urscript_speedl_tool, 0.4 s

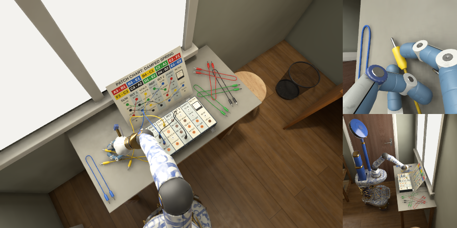R -290 982 203, -76 65 -7, 65 76 6, 26, tips 0 28 102, 16 -1 143, -17 -1 142. Base. Camera 995, 1 93 37, 100 -1 0

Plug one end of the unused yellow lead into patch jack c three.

speedl(in_tool([0.000, 0.000, 0.000, 0.00, 0.00, 0.00]), a=5)
rq_move(207)
set_thumb([0.000, 0.000, 0.000])
set_index([-0.023, 0.014, 0.007])
set_middle([0.021, 0.013, 0.009])
set_base([0.000, 0.000, 0.000])
